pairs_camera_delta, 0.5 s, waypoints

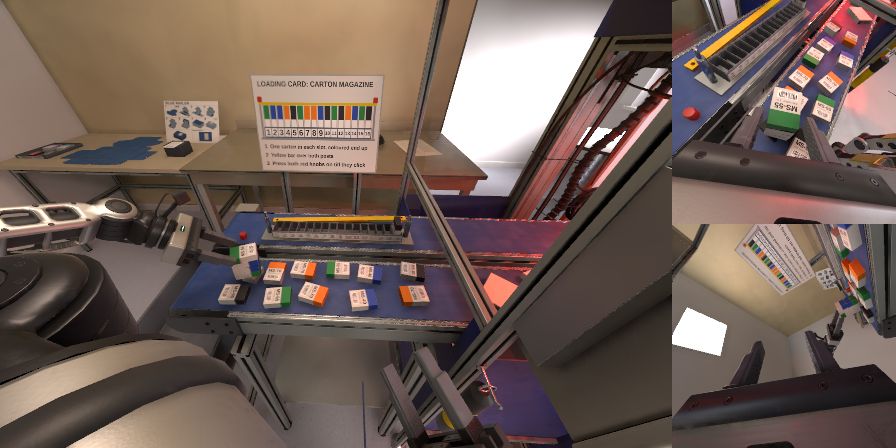R 90 183 283, -41 -74 53, -47 67 58, 57. L -250 65 528, 72 35 59, 33 58 -75, 56. Base. Head 36 38. Camera 1373, 0 -79 -62

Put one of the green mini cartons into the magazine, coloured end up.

R: position x=+0 y=+0 z=+0 | L: position x=+4 y=+5 z=+6 rotation rx=+0.0 ry=-0.1 rz=+0.0 grip=-16 | base forward=+0 left=+0 turn_left=+0.0 | head pan=-0.1 tilt=+0.0
